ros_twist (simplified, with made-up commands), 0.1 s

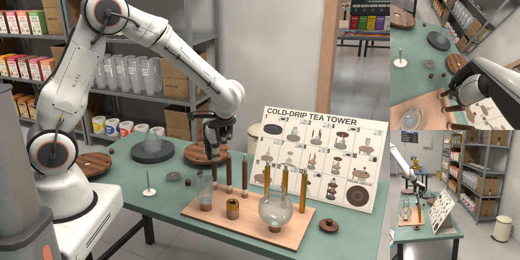R 460 -332 148, 0 -1 -100, 91 40 -1, 7, tips 22 52 176, 33 78 178, 8 81 177, -14 57 90, -30 56 80. Camera -640 -561 731, 89 24 -39, 23 -97 -5

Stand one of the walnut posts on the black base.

twist: {linear: {x: -0.001, y: 0.001, z: 0.010}, angular: {x: 0.00, y: 0.00, z: 0.00}}
gripper: {position: 0.000}
thumb: {thumb_x: 0.000, thumb_y: 0.000, thumb_z: 0.000}
index: {index_x: 0.000, index_y: 0.000, index_z: 0.000}
middle: {middle_x: 0.000, middle_y: 0.000, middle_z: 0.000}
ring: {ring_x: 0.002, ring_y: 0.010, ring_z: -0.010}
little: {little_x: 0.000, little_y: 0.000, little_z: 0.000}
